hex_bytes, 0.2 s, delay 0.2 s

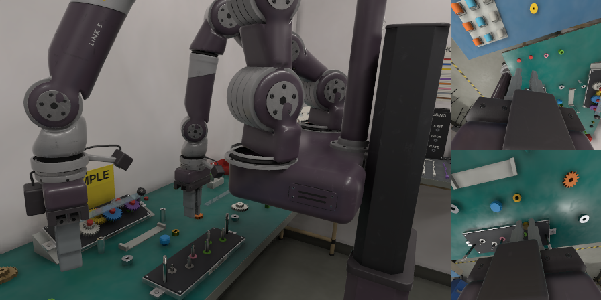R -75 372 804, -1 100 -1, 52 1 85, 13. L -219 274 426, 0 100 0, -53 0 85, 20. Base. Camera 450, 1 24 97, 100 -4 0

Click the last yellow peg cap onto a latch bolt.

7EBA4A7F5800800800E6A800800800800800800C95800800800
